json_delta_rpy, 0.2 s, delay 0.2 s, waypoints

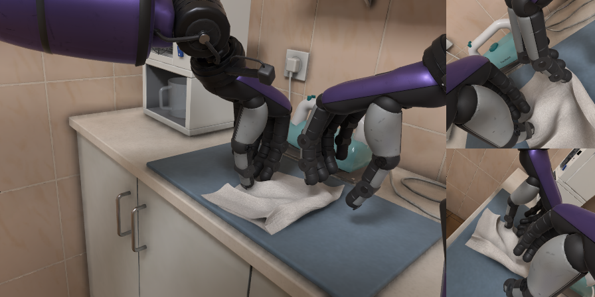R 761 -422 926, 8 7 -99, 72 68 11, 56, tips 26 41 218, 37 123 220, 7 123 219, -22 124 213, -48 128 191. L 860 -288 882, 3 -1 -100, -80 60 -3, 21, tips 26 -59 217, 36 -106 219, 7 -106 219, -22 -107 212, -48 -111 191. Camera 169 -255 1204, 93 5 -37, 8 -99 7

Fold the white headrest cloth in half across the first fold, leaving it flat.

{"right": {"position": {"x": 0.3, "y": 0.0, "z": 0.0}, "thumb": {"thumb_x": 0.1, "thumb_y": -0.2, "thumb_z": 0.0}, "middle": {"middle_x": 0.0, "middle_y": -0.1, "middle_z": 0.0}, "little": {"little_x": 0.4, "little_y": -0.5, "little_z": 0.0}}, "left": {"position": {"x": 0.6, "y": 0.4, "z": -1.8}, "rotation": {"roll": -0.2, "pitch": 0.1, "yaw": 0.0}, "grip": 0.10, "thumb": {"thumb_x": 0.0, "thumb_y": -2.7, "thumb_z": 0.1}, "index": {"index_x": 0.0, "index_y": 4.0, "index_z": 0.0}, "middle": {"middle_x": 0.0, "middle_y": 3.2, "middle_z": -0.1}, "ring": {"ring_x": 0.0, "ring_y": 3.0, "ring_z": 0.0}, "little": {"little_x": 0.0, "little_y": 5.0, "little_z": 0.0}}}
